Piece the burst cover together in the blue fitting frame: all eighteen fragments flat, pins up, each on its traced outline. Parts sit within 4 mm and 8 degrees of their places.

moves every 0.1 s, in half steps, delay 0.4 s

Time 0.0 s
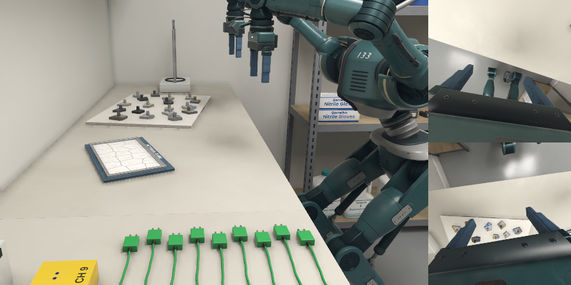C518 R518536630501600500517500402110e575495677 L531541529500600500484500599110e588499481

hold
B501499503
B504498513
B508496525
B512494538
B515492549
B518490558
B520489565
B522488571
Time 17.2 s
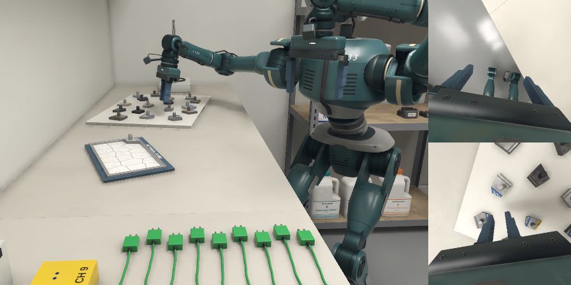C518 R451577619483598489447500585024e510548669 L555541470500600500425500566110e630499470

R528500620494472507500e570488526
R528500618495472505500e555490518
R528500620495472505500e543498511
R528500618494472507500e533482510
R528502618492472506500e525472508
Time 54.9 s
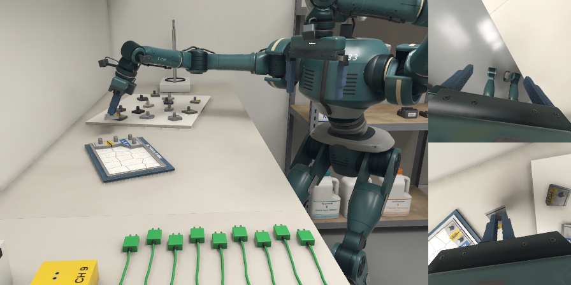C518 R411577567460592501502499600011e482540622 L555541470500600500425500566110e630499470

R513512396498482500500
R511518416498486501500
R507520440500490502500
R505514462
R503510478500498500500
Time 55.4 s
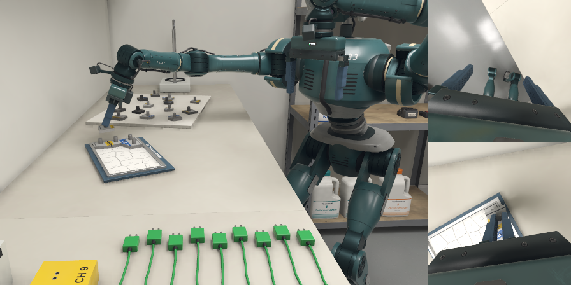C518 R416578530461592493481499598011e482539595 L555541469500600500425500566110e630499469

R500516490500498500500
R500524498
R500518502
hold
R500500500
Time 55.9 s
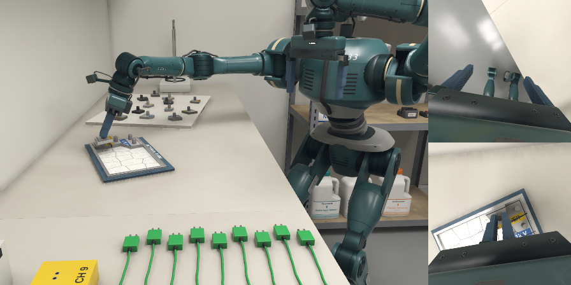C518 R418582517461592490475500597011e486540581 L555541470500600500425500566110e630499470

hold
hold
R500504500
R500508500
R500510500
R500510500
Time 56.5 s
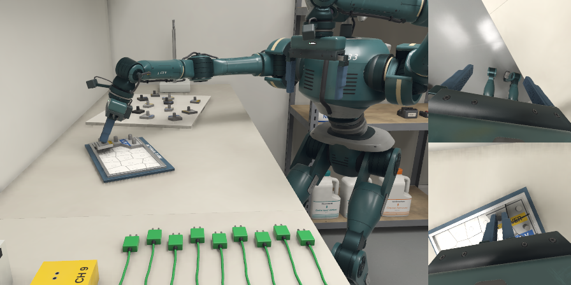C518 R418586517461592490474500597011e486541581 L555541470500600500425500566110e630499470

R498510500
R496508499
R498508500
R500506500
hold
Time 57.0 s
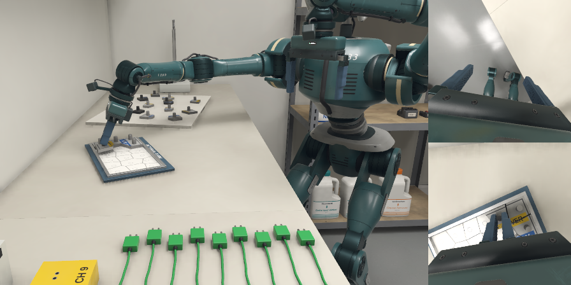C518 R418588517461592490474500597011e486542581 L555541470500600500425500566110e630499470

hold
R500502500500500498513
hold
R500500500500500500500
hold
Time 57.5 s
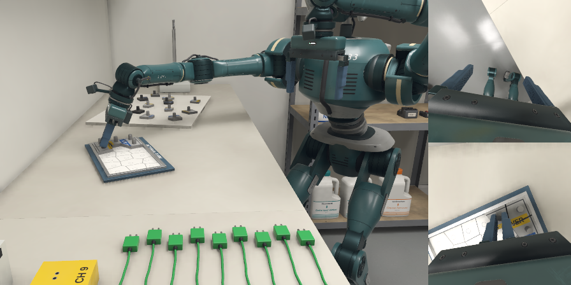C518 R417589517461592490474500597011e486543581 L555541470500600500425500566110e630499470

hold
hold
R500490500
R500480500
R500472500
R501470502
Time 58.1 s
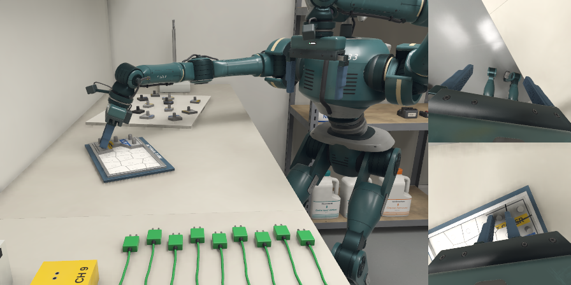C518 R417590517462592490474500597024e486543580 L555541470500600500425500566110e630499470

R504468517500504500500
R505468538500510500500
R508470566500518498500
R513474590500522498500
R518486612501528496500
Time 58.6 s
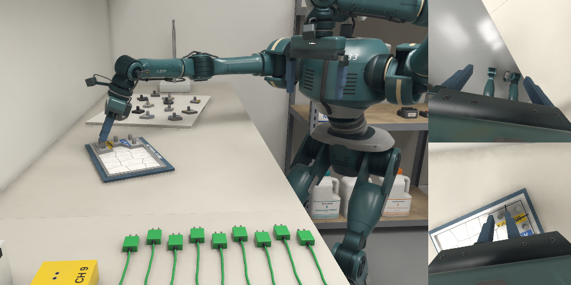C518 R418583517462592490474500597024e486540580 L555541469500600500425500566110e630499470

R520496627499532496500
R521502633499532496500
R520502635501534496500
R523502633501534496500
R521502631499534496500
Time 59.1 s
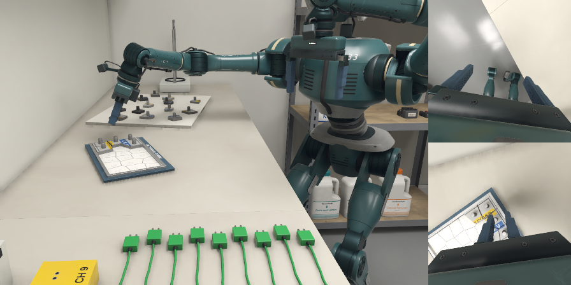C518 R421577540461592498494500600024e481539601 L555541470500600500425500566110e630499470

R521502631499534496500
R523502633499534496500
R523502633499534496500
R521502631501532496500
R521502631499532496500
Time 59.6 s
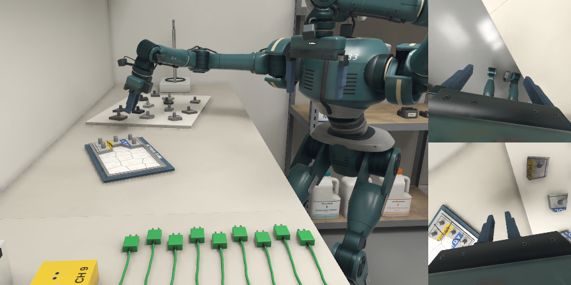C518 R426577576465593509525500597024e484540631 L555541470500600500425500566110e630499469

R522500629499532496500
R523500629499534496500e553496567
R522500627499534498500e555500559
R522500629499534498500e555502553
R522500629499532498500
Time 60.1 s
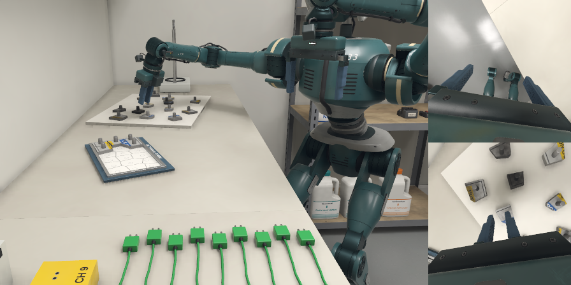C518 R432577612472594518554500584024e496539655 L555541470500600500425500566110e630499470

R522502629499532498500
R522500629499534498500
R522500627499532498500
R522502627499532498500e536500521
R521506616500530500500e529508517
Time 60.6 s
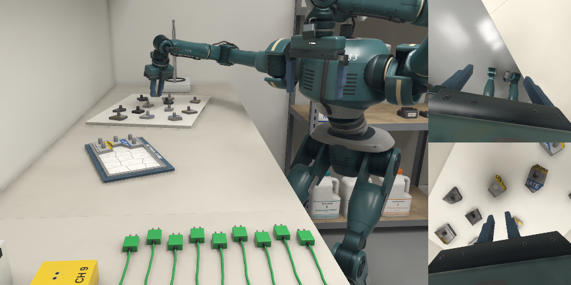C518 R438577643480595523575500566024e511538670 L555541470500600500425500566110e630499470

R520510604500526500500
R515512582500522500500
R511510563500516500500
R505506538500510500500
R505504522
